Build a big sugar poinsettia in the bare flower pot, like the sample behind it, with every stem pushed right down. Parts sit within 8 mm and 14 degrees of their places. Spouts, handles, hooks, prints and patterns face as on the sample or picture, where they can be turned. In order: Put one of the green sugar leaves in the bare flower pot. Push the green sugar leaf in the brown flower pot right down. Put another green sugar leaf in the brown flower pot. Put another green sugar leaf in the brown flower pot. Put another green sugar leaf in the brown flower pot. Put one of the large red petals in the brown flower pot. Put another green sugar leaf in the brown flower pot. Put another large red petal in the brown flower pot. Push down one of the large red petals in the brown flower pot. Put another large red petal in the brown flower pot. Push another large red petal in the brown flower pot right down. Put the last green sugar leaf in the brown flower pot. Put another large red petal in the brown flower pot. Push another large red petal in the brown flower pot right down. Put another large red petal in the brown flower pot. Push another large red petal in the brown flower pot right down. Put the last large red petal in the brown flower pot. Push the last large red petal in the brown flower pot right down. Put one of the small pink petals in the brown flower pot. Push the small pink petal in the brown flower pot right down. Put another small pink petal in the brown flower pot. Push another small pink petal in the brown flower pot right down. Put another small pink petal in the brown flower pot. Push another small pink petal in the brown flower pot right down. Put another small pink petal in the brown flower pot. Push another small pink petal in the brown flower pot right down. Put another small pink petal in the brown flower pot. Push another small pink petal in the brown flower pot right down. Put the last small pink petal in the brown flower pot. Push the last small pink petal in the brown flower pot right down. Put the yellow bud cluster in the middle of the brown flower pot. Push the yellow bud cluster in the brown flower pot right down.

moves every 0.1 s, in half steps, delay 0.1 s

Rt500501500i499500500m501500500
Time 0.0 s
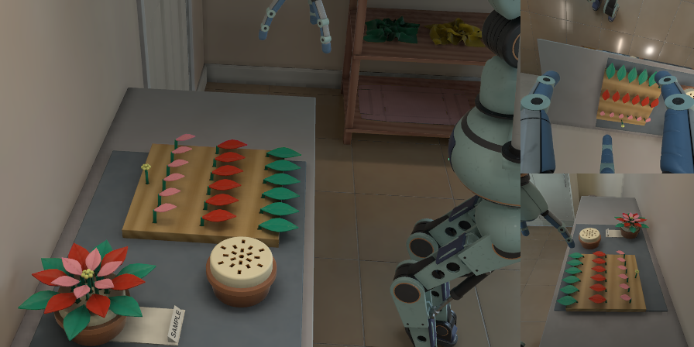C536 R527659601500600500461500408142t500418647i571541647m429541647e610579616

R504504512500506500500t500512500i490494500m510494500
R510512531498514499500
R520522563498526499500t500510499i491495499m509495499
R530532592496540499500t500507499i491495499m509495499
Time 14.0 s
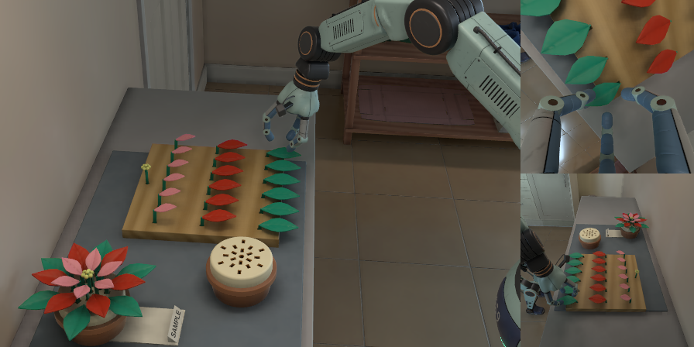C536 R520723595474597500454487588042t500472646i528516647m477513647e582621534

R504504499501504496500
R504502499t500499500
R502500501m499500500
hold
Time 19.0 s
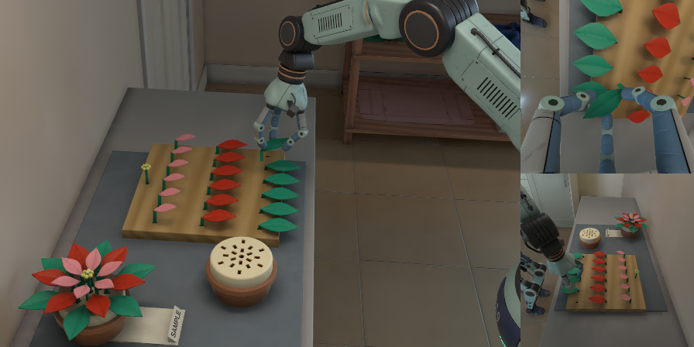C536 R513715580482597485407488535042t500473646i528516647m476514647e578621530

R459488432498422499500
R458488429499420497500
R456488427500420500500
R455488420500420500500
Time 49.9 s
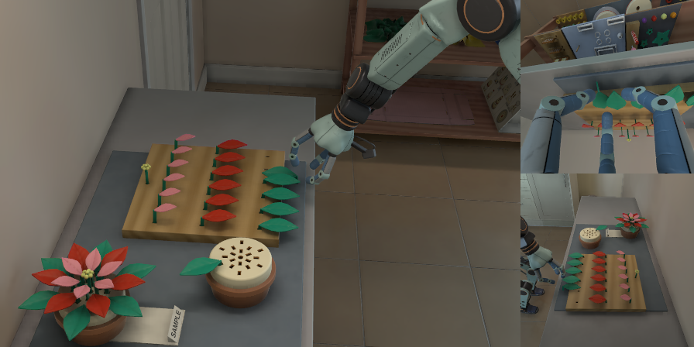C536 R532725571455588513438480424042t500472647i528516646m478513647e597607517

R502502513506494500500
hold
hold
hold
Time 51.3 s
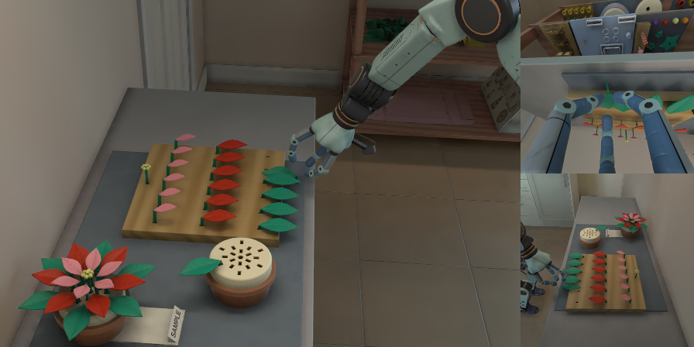C536 R532726575454588515443484420026t500486647i515508648m473516647e598608519

R495514502
R492526505502500501500
R490534505
R489532502502502501500
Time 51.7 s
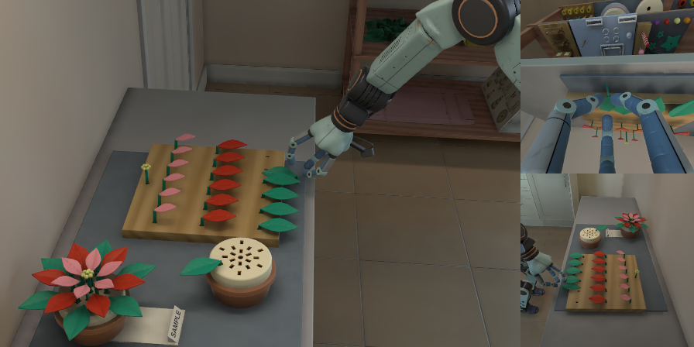C536 R531729575454587515443484420023t500486647i512507646m473516647e596610520

R486526503
R482520504
R484512503
R487506502
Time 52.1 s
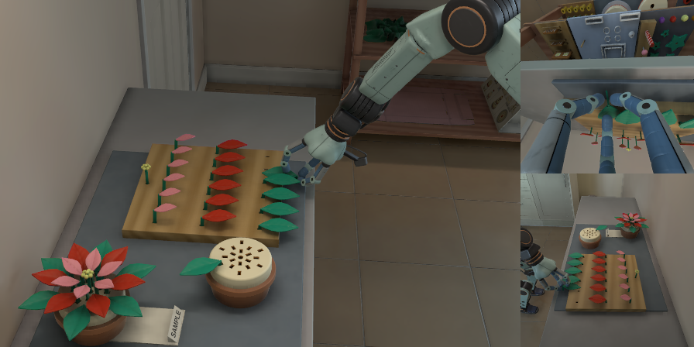C536 R528735576454587516442484420023t500486647i512507646m473516647e593615522

hold
Rm499501500
hold
hold
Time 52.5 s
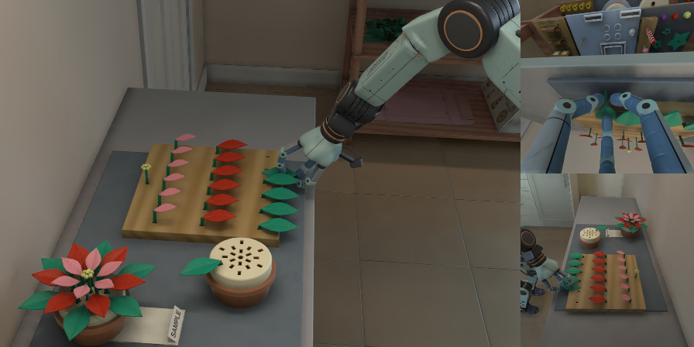C536 R526735576454587516442484420024t500486647i512507646m472516647e592616522

hold
Rt500503500i498499500
Rm501500500
Rt500503500i498499500
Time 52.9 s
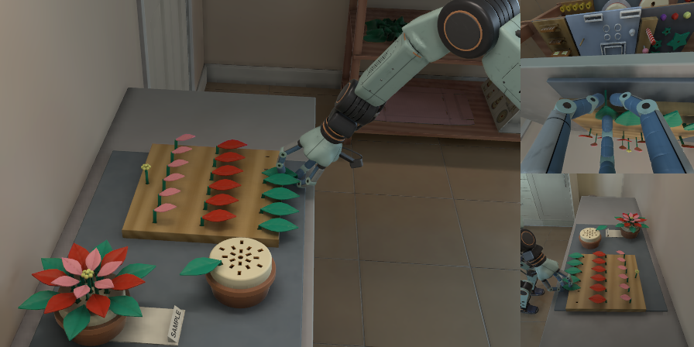C536 R526735576454587516442484420024t500487647i511506646m472517647e592616522

Ri498499500m501499500
Ri498499500m501498500
Ri497499500m501497500
Ri497498499
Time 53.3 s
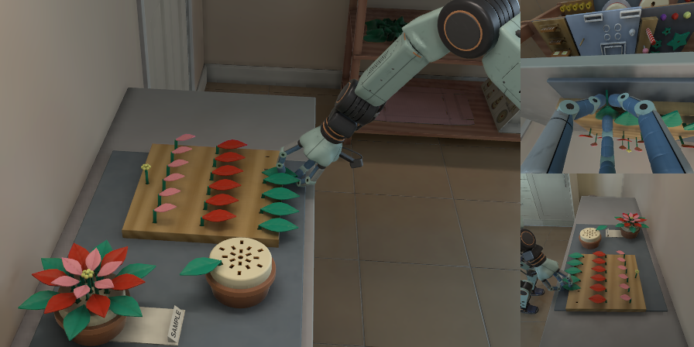C536 R526735576454587516442484420020t500489647i509505647m472516647e592616522

Rt500502499i497498498m502498499
Rt500503499i496498498
Ri496498498m502500499
Rt500504499m501501499
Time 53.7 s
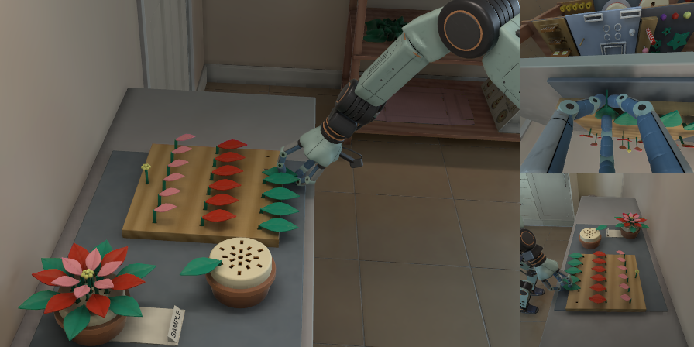C536 R526735576454587516442484420018t500490647i507504646m472515646e592616522

Ri497497498m501502500
R500500500t500503499i497496498m500503500
R499498502
R500496506
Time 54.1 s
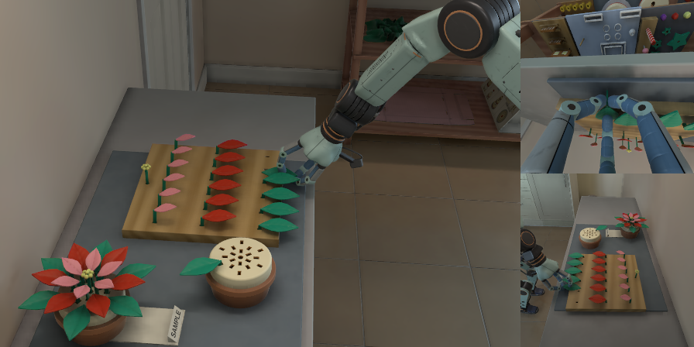C536 R526735576454587516442484420017t500491647i507505646m473516646e592616522

R501494515498498499500t500499500i497497499m499498501
R499490525494498500500t500498499i498496498
R498482535490498503500i498495498
R497476544490496505500i497495498
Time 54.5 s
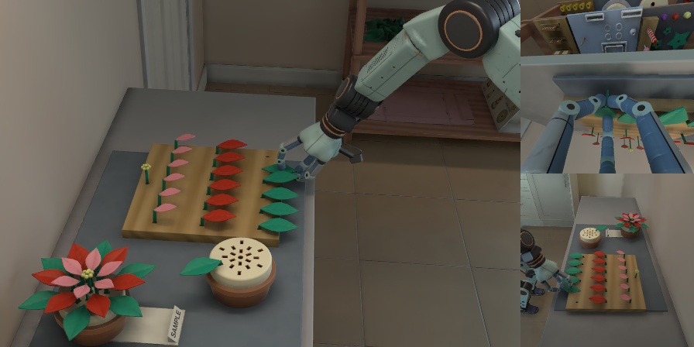C536 R526734579454588514443483420018t500489647i506504646m472516647e593617524

R491472548492494505500t500502499i497496498
R482476549494494506500t500503500i496498498
R467484543497492508500
R457494537499492508500
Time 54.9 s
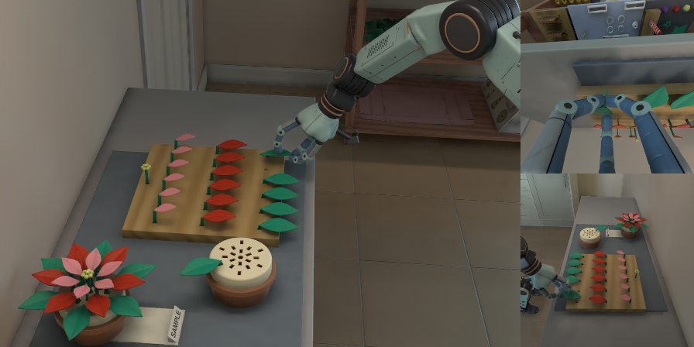C536 R524728589450587506447475419018t500488647i506502646m472516647e595622529

R453498530501494509500
R452500521501496509500
R459502513502498507500
R469502508
